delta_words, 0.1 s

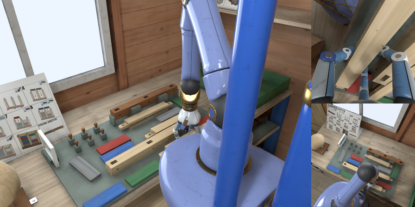R 115 702 856, 0 100 -1, -63 1 78, 47, tips 0 -29 148, 27 20 148, -27 20 148. Base. Camera 1519, -2 53 85, 100 3 0

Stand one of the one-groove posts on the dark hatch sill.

R left 1 up 17 away 2 tipaway 1 close 15t500524490i492482495m508482495 B500500500
